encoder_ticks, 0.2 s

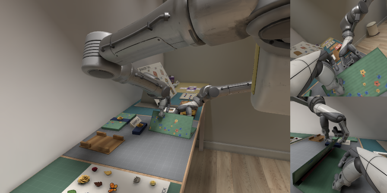R joints -8 56 -23 119 61 -33 26, 461 -296 13, -6 56 -83, 98 17 5, 12, tips 16 31 122, 18 71 124, 7 47 80, -11 44 71. L joints 80 12 -99 88 61 -21 23, 525 -253 82, 0 -14 -99, -7 99 -14, 14, tips 16 -28 123, 18 -71 124, 7 -46 80, -11 -43 71. Torso joints 784. Camera 97 542 426, 55 -79 -27, -83 -56 -4
1953,2690,1788,3406,2737,1668,2347,12,16,31,122,18,71,124,7,47,80,-11,44,71,2956,2189,921,3050,2746,1813,2306,14,16,-28,123,18,-71,124,7,-46,80,-11,-43,71,784

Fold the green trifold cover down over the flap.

1952,2688,1786,3402,2738,1671,2343,15,15,27,124,18,71,124,7,47,80,-11,44,71,2971,2151,900,2987,2809,1844,2263,14,16,-29,123,17,-71,123,7,-47,80,-11,-44,72,784
